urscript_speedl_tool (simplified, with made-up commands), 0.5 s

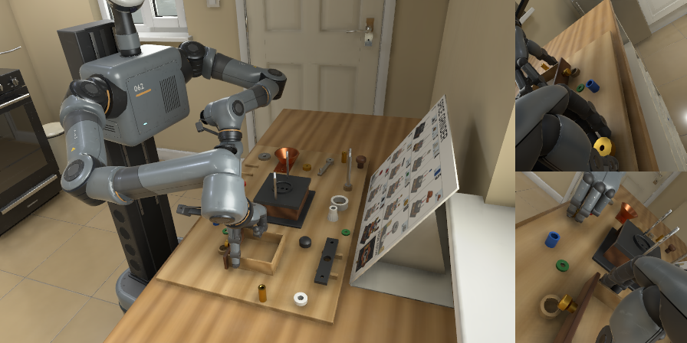R -63 568 635, 1 100 0, 34 -1 94, 96, tips 17 -14 121, 29 104 124, 6 107 125, -13 41 67. L -122 581 864, 0 100 0, 2 0 100, 21, tips 17 -27 124, 25 -65 125, 6 -65 125, -13 -40 67. Base. Camera 610, -3 52 85, 100 7 0

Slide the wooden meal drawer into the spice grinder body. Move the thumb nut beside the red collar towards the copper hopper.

right: speedl(in_tool([0.000, -0.001, 0.000, 0.00, 0.00, 0.00]), a=5)
right: rq_move(0)
right: set_thumb([0.000, 0.000, 0.000])
right: set_index([0.001, 0.000, 0.000])
right: set_middle([0.000, 0.000, 0.000])
right: set_ring([0.000, 0.000, 0.000])
left: speedl(in_tool([-0.005, 0.004, -0.020, 0.01, -0.01, 0.02]), a=5)
left: rq_move(244)
left: set_thumb([0.002, -0.024, -0.009])
left: set_index([0.000, 0.005, -0.003])
left: set_middle([0.000, 0.008, -0.005])
left: set_ring([0.000, 0.000, -0.006])
set_base([0.000, 0.000, 0.000])
